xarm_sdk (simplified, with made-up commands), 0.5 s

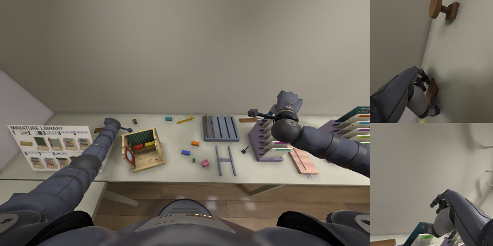R 527 -398 351, 61 -36 -71, 61 -36 71, 28, tips 15 17 124, 15 77 125, 7 43 75, -10 40 66, -21 39 59. L 632 537 1, -9 65 -76, -99 -14 0, 20, tips 17 -22 106, 17 -70 107, 6 -44 71, -9 -40 63, -21 -39 56. Base. Head 0 52. Camera 125 0 723, 62 0 -79, 0 -100 0
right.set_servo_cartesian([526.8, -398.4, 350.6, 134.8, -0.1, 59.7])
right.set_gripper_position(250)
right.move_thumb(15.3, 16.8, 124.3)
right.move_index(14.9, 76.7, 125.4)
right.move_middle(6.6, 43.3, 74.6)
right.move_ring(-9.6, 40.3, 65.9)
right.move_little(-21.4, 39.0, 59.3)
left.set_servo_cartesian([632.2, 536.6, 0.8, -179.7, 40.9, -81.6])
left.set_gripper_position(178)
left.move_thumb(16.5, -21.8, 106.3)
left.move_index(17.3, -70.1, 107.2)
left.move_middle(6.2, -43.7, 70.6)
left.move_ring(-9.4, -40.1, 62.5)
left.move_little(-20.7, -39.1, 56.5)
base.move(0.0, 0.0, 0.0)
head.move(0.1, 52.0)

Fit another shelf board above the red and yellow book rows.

right.set_servo_cartesian([527.0, -398.2, 350.5, 134.9, -0.1, 59.7])
right.set_gripper_position(251)
right.move_thumb(15.3, 16.6, 124.3)
right.move_index(14.9, 77.1, 125.4)
right.move_middle(6.6, 43.7, 74.1)
right.move_ring(-9.6, 40.2, 65.6)
right.move_little(-21.2, 39.1, 59.3)
left.set_servo_cartesian([632.5, 527.5, 1.5, -179.4, 38.9, -80.4])
left.set_gripper_position(156)
left.move_thumb(16.4, -23.2, 106.2)
left.move_index(17.8, -66.8, 106.1)
left.move_middle(6.2, -43.7, 67.1)
left.move_ring(-10.4, -41.2, 60.0)
left.move_little(-20.6, -40.4, 54.1)
